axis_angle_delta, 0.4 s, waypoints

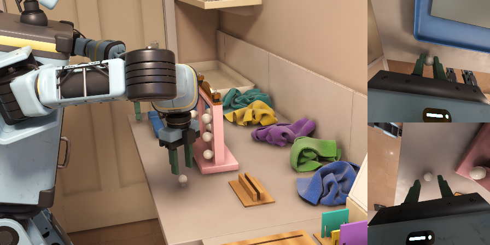R 392 -179 57, 1 0 -100, 83 55 0, 44. L 338 390 31, 0 0 -100, -7 -100 0, 22. Base. Camera 186 -1296 586, 18 92 -33, 97 -21 -6

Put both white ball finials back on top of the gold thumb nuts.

right position: -0.1 -0.1 -3.8; rotation: -0.07 0.11 0.99 0.4
left position: 0.5 -0.9 9.5; rotation: 0.37 0.83 -0.41 0.1; gripper: 0.0
